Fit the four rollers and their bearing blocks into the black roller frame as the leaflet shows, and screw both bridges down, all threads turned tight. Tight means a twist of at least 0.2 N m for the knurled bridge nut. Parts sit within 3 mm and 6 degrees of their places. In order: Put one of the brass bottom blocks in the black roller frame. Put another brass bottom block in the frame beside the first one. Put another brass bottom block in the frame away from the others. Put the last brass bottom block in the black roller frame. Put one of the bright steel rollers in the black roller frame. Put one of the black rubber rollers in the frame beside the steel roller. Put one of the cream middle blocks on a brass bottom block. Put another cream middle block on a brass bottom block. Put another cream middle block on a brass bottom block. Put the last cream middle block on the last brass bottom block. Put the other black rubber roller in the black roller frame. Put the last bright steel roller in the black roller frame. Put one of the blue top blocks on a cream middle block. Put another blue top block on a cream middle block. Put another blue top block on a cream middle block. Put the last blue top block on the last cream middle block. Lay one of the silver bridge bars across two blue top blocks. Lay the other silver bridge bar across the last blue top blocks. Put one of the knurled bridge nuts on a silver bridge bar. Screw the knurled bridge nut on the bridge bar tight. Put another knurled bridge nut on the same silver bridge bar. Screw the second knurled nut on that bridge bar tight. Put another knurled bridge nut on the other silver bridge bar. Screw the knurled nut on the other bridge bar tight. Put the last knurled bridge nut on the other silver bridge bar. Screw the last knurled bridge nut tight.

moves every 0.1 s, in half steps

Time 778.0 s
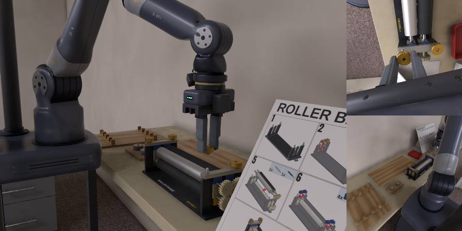C510 R519548413499600500577500564026e460444451

R500508487
hold
R499498502
hold
hold
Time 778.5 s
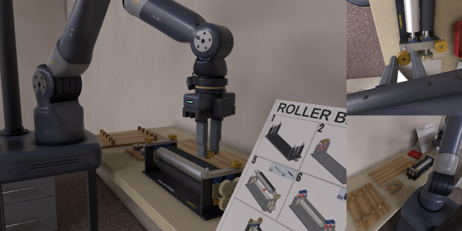C510 R519549411500600500577500564026e460445450

hold
R499500504
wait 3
R498500501
R499506502
